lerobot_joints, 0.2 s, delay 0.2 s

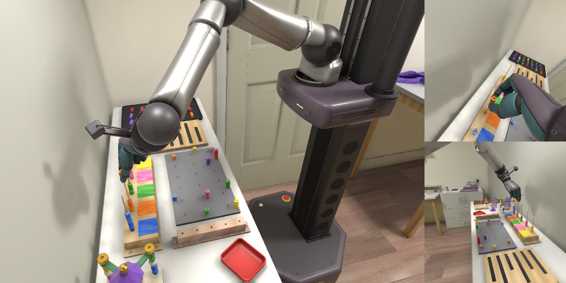R joints -4 68 47 65 93 -85 -27, 682 167 161, 34 3 -94, 9 -100 1, 1, tips 15 35 125, 16 58 126, 7 45 64, -10 42 58, -22 42 52. Torso joints 755. Base. Camera 614 699 611, -23 -78 -59, -96 29 -1
{"j1.pos": -4.1, "j2.pos": 67.8, "j3.pos": 47.4, "j4.pos": 65.0, "j5.pos": 93.2, "j6.pos": -85.0, "j7.pos": -27.4, "grip.pos": 1, "thumb_x.pos": 15.1, "thumb_y.pos": 35.5, "thumb_z.pos": 124.6, "index_x.pos": 15.7, "index_y.pos": 58.2, "index_z.pos": 126.0, "middle_x.pos": 6.7, "middle_y.pos": 45.0, "middle_z.pos": 64.2, "ring_x.pos": -9.6, "ring_y.pos": 41.6, "ring_z.pos": 58.1, "little_x.pos": -21.5, "little_y.pos": 41.6, "little_z.pos": 52.2, "t1.pos": 754.6, "forward.pos": 0.0, "left.pos": 0.0, "turn_left.pos": 0.0}

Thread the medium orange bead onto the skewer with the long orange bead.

{"j1.pos": -5.0, "j2.pos": 72.6, "j3.pos": 45.3, "j4.pos": 64.1, "j5.pos": 91.0, "j6.pos": -82.1, "j7.pos": -24.4, "grip.pos": 0, "thumb_x.pos": 16.1, "thumb_y.pos": 45.0, "thumb_z.pos": 121.7, "index_x.pos": 16.9, "index_y.pos": 50.2, "index_z.pos": 123.5, "middle_x.pos": 6.7, "middle_y.pos": 45.0, "middle_z.pos": 64.0, "ring_x.pos": -9.8, "ring_y.pos": 41.0, "ring_z.pos": 58.7, "little_x.pos": -20.8, "little_y.pos": 40.8, "little_z.pos": 52.8, "t1.pos": 754.6, "forward.pos": -0.1, "left.pos": 0.0, "turn_left.pos": 0.0}
